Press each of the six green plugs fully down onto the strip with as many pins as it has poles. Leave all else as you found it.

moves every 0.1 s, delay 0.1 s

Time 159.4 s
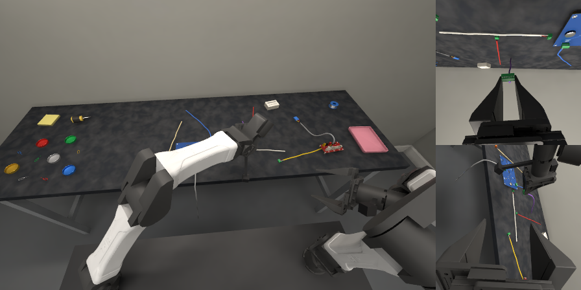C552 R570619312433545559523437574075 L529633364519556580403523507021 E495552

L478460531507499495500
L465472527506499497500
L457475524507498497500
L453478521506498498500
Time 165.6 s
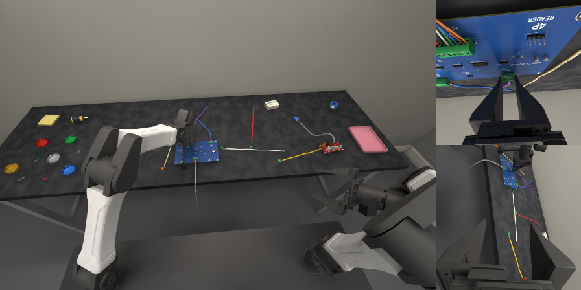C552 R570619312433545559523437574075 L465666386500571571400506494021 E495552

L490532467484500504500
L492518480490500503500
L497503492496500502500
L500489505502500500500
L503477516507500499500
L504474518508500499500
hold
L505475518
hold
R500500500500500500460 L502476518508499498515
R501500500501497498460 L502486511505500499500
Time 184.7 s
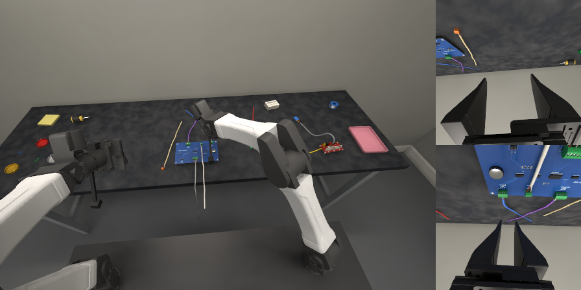C552 R496654387493573568400491500022 L407634339496560580400501495075 E495552

R558494499493503501500
R559497497490503500500
R559503496487503499500
R557509497484504499500
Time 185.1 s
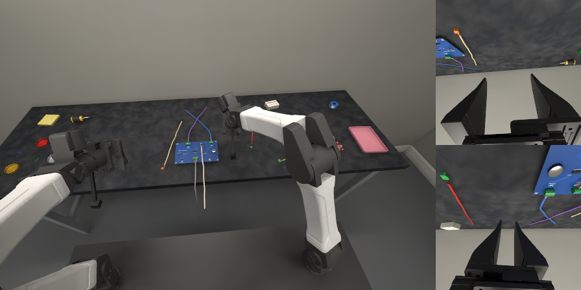C552 R518655387497580560401492506022 L407634339496560580400501495075 E495552

R553512497483504499500
R545516500482504500500
R531526499483505501500
R519535497484505501500
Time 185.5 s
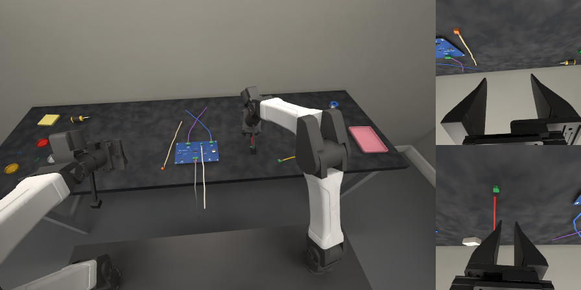C552 R536658386500590543401494513022 L407634339496560580400501495075 E495552

R512535495488504500500
R505528495493502501500
R501516497496501501500
hold
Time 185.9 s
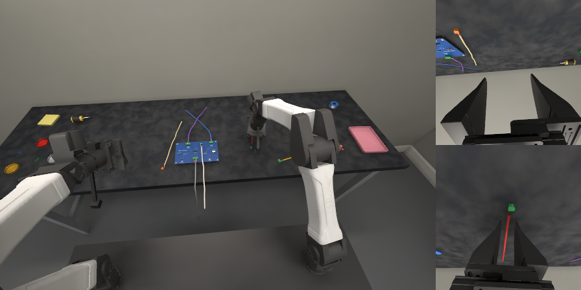C552 R541669385501596530402496518022 L407634339496560580400501495075 E495552

hold
hold
R501510502499500499500
R502513505500499498500
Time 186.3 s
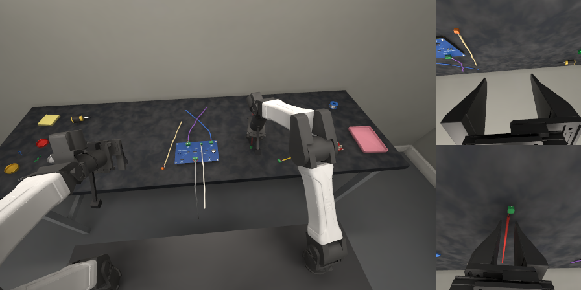C552 R541670385502596529402496518022 L407634339496560580400501495075 E495552

R502514507
R501512507501500499500
R500508507
R502506507
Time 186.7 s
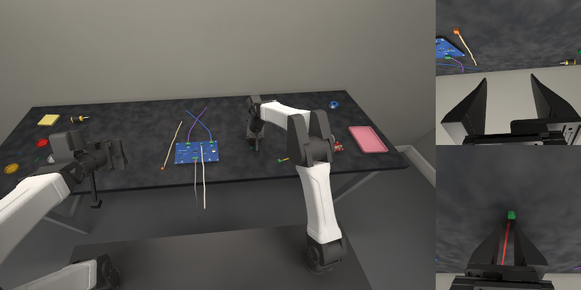C552 R542674386503596529402497518022 L407634339496560580400501495075 E495552

hold
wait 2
R502508502500500499500
R503511500499500499478
R503511499
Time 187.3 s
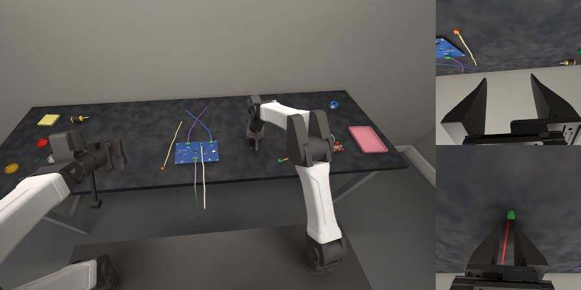C552 R542674387503596529402498518020 L407634339496560580400501495075 E495552

hold
hold
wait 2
R498493500500500501500 L500487501503501499500
R493475500502501503500 L501474502504501497500
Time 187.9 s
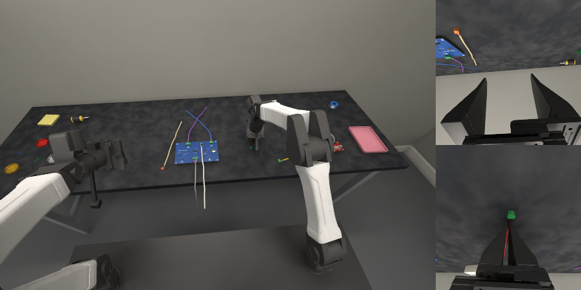C552 R541674387503596529402497518004 L407634339497559580400501495075 E495552

R493456499505502505500 L508459503505503493500
R493440500508502508500 L517450506506504490460
R491431499510502511500 L532458510506506486460
R488429495510502514500 L545472514504507484460
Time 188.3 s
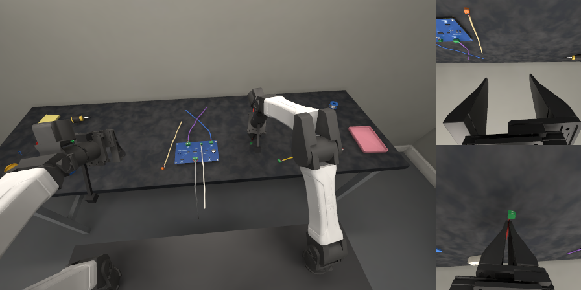C552 R539657386495593536403488519004 L413619341508555583401514500048 E495552

R490434491508502515500 L555484515503507485477
R491440490507502516500 L558490516502506486500
R485444489506501517500 L557493517502506487500
R476447488506500517500 L555493518502506488500
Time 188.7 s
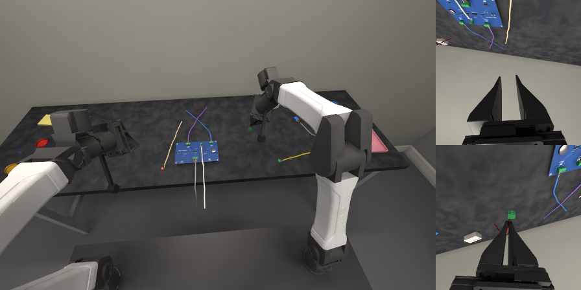C552 R533633384476585547408465517004 L435616345525550583406533509025 E495552

R467455486506499517500 L554492518502506488500
R458464483506499518500 L556492519502507487500
R449476481505498517500 L557493518501507487500
R444486481505497515500 L559495518500508487500
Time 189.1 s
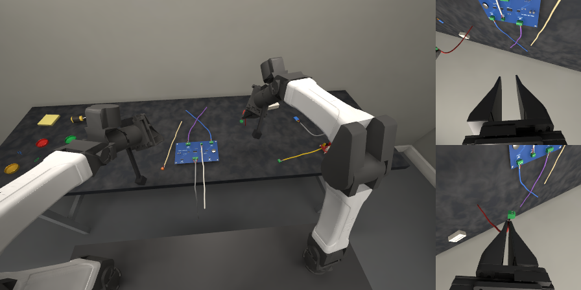C552 R518621379458575552418445514004 L456615351540544580414548517025 E495552

R447494483504498512500 L560495516499509486500
R454499485503499509500 L560495515499510486500
R467504490502500505500 L558494513498510485500
R478507494501500502500 L556494511497511485500
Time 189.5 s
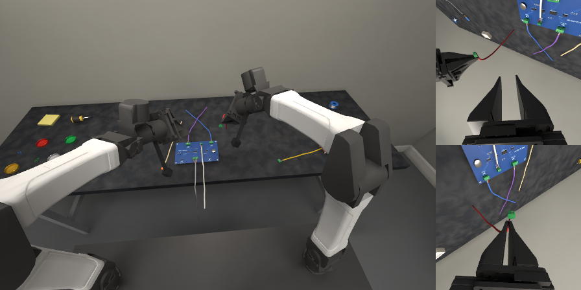C552 R501623374449569552424436511004 L478615356557538573426563524025 E495552

R487504498500500501500 L544495509496510486500
L530497508496509487500
L517498506496507490500
L511498502498506494500
